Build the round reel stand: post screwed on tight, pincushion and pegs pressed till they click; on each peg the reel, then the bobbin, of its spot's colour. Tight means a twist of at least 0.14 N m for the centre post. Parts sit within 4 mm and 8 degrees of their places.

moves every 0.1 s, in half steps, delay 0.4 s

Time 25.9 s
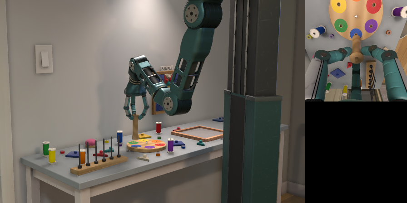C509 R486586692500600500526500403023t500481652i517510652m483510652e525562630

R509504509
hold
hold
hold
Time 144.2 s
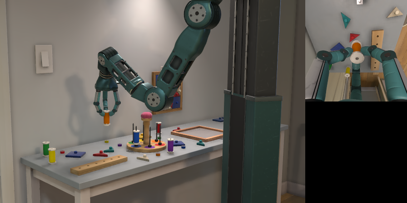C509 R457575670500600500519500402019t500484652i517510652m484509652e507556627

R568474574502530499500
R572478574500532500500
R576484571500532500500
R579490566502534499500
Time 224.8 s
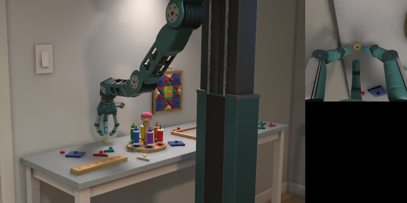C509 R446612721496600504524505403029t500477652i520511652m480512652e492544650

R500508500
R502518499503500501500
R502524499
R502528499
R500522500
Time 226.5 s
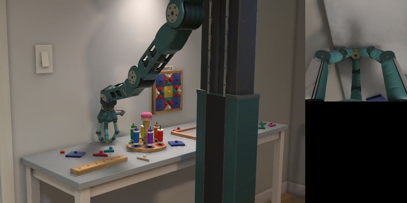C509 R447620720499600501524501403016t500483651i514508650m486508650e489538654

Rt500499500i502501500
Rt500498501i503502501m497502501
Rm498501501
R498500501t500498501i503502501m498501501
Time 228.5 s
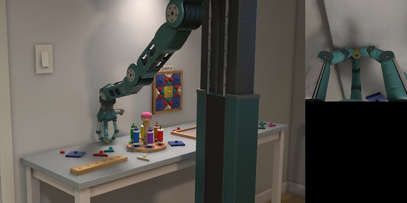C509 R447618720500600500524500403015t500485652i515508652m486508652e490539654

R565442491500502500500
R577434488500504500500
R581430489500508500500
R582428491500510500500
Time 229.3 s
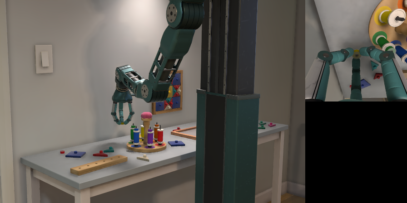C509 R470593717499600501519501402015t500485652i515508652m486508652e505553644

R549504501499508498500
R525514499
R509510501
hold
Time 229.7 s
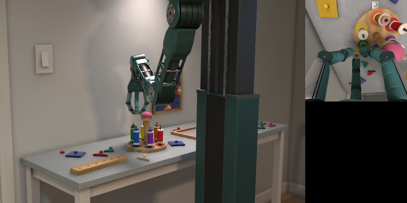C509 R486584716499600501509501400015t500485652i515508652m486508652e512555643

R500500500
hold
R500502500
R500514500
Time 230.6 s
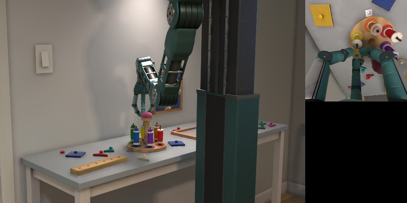C509 R490589716500600500507500400015t500485652i515508652m486508652e514557642

R499526498t500499500i501501500
R499522498t500498500i502501500m499501500
R500512500t500498500i502501500m498501500
Rt500497500i502501500m498501500
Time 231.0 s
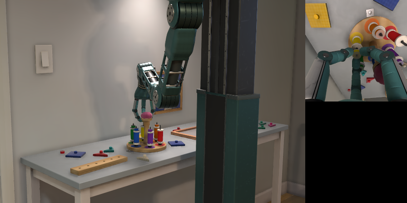C509 R490595716498600500507500400017t500484652i515509652m485509652e515558640

Rm498501500
Rt500498500m498501500
R500498500t500498500
R500486500
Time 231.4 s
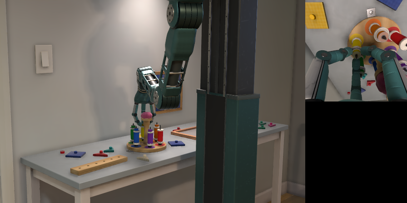C509 R490598716498600500507500400023t500481652i518510652m483510652e515558639

R496470500t500497500i502501500m498501500
R474458503500494500500
R449456506500488500500
R423470494499482498500
R404492478499476498500
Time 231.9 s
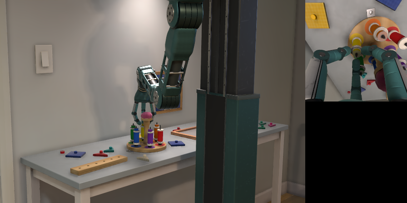C509 R490595716498600500507500400026t500478652i519511652m481511652e515558640

R401510462502472499500
R405522452502470499500
R411530444500470500500
R412534441499472503500
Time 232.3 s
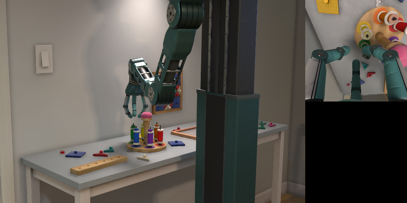C509 R474589715499600499520500402030t500477652i520512652m480511652e508554643

R414536440501474502500
R414536440500476500500
R414534440500476500500
R412532441501476502500
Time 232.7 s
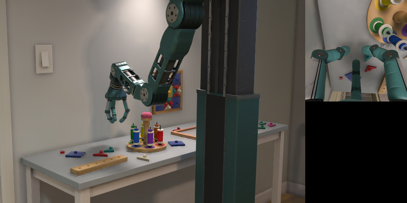C509 R454595703500600500541500409030t500477652i520512652m480511652e501555638

R412532441501476502500
R411530444500478500500
R410528448500478500500
R411528450499480503500
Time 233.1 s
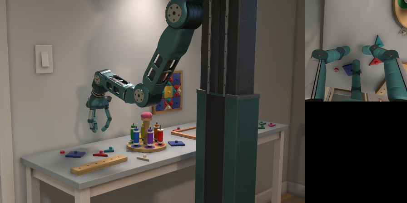C509 R435603690500600500557500418030t500477652i520512652m480511652e495554633

R419526455499482503500
R434520465501486502500
R453516477501490502500
R472512487501494502500
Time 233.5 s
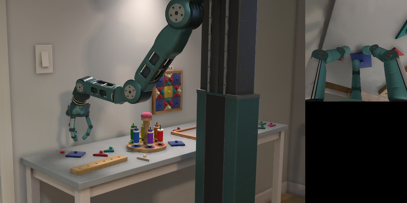C509 R416609679500600500570500428030t500477652i520512652m480511652e484549631

R488506496
hold
hold
R501508502
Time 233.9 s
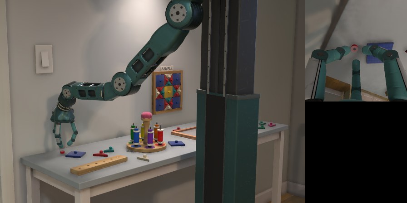C509 R405613673500600501576500434030t500477652i520512652m480511652e476543631

R501518502
R501524502497500499500
R501526502
R501522502500500500500
R500516500t500502500i498499500m502499500
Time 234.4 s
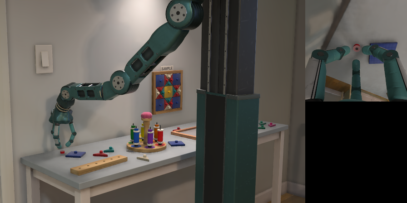C509 R404615673500600501576501435030t500477652i520512652m480511652e475542631

R501510497t500504500i496498500m504498500
R500504500m504498500
R500504500t500504500i496498500m504498500
Rt500504500i496498500m504498500
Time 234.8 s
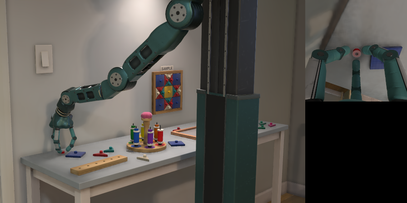C509 R405620673500600500576500435030t500477652i520512652m480511652e473539633

Rt500504500i496498500m504498500
Rt500504500i496498500m504498500
Rt500501500i498499499m502499499
Rt500503498i494497497m506497497
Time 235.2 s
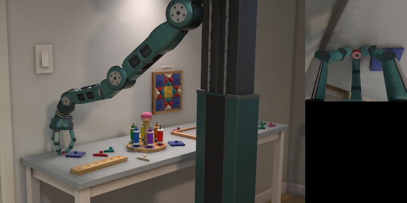C509 R404620673500600500576500435020t500482652i516509652m484509652e472538633

R502502499t500506496i490494494m510494494
R502488499t500508496i489494494m511494494
R503472501
R504464500
R511462502500504500500
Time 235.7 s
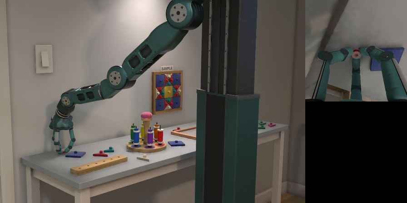C509 R404620673500600500576500435016t500484652i514508652m486508652e472539633

R535464508500508500500
R561466514500514500500
R585464515500520500500
R598458517500524500500
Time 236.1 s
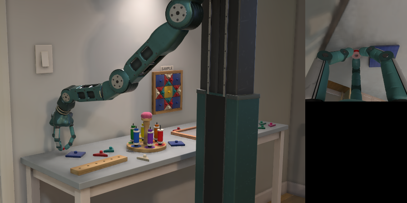C509 R405614673500600500575500434015t500485652i514508652m486508652e476543631

R604456517499524498500
R602456517499524498500
R602456515499526498500
R601454514499526498500
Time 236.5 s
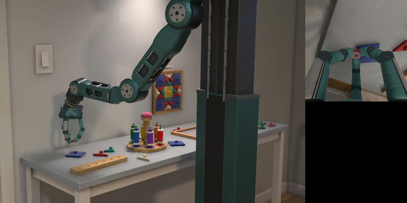C509 R419606676499600500567501426015t500485652i514508652m486508652e490554628

R603454513499526498500
R605454512499526498500
R605456512499526498500
R603456513499528498500
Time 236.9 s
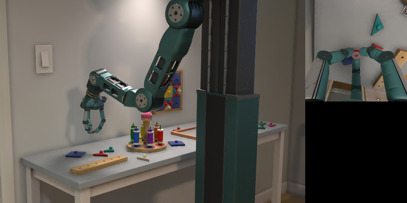C509 R442597679499600500552501415015t500485652i514508652m486508652e502560625

R603458513499528498500
R604460515499528498500
R605466519499526498500
R607474524499526498500
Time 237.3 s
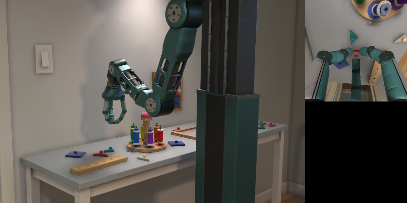C509 R464587682499600500534500406015t500485652i514508652m486508652e511563623

R604490534499526498500
R598506540499524498500
R578524543501516497500
R554536542501508497500
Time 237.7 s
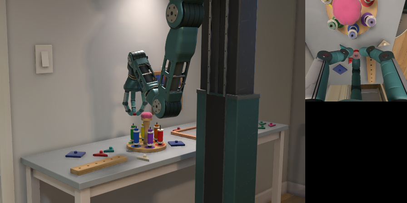C509 R487579685499600500515500401015t500485652i514508652m486508652e517564624

R531536531501504497500
R513528519502502499500
R505514507
R501504502
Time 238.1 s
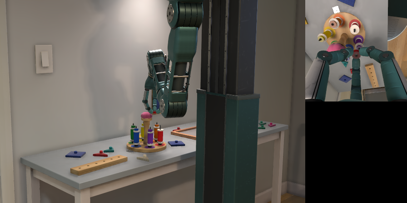C509 R506581694499600500500500400015t500485652i514508652m486508652e522564626

hold
R500500500
R500502500
R502512499
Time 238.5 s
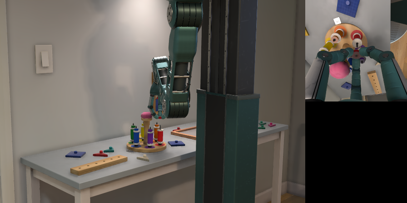C509 R509586697500600500499500400015t500485652i514508652m486508652e523564625

R503522497499500503500
R503528497
R501528497t500505498i492495496m508496496
R500528500t500502499i497498499m503498499
R500528500t500499500i501500500m499500500
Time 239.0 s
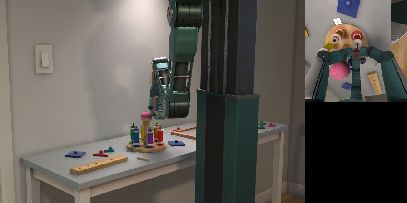C509 R509588697500600500499500400015t500485652i514508652m486508652e524565624

R500524500t500499500i501501500m499501500
R500520500t500498500i502501500m498501500
R500512500t500498500i502501500
Rt500498500m498501500
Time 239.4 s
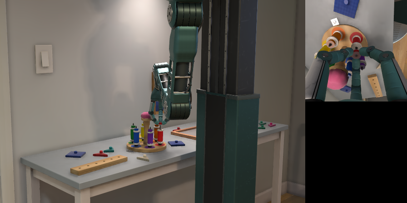C509 R510594697499600500499500400016t500484652i514508652m486508652e524565621

Rt500498500i502501500
Rt500498500m498501500
R500498500
R500488500t500499500
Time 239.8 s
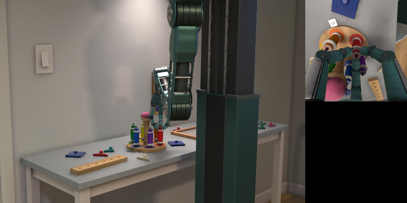C509 R510598697499600500499500400021t500482652i517510652m484509652e525566620

R500474500t500497500i503502500m497502500
R501454502500502500500t500492500i506504500m494504500
R504436505500504500500
R516424513499514498500
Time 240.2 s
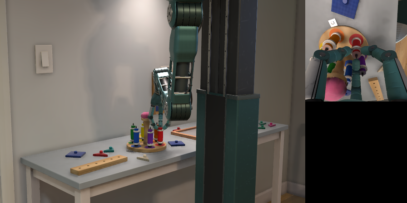C509 R510597697499600500499500400025t500479652i518510652m482511652e525565620

R526418524499526498500
R533418532500528500500
R534424534499524498500
R528434530499520498500
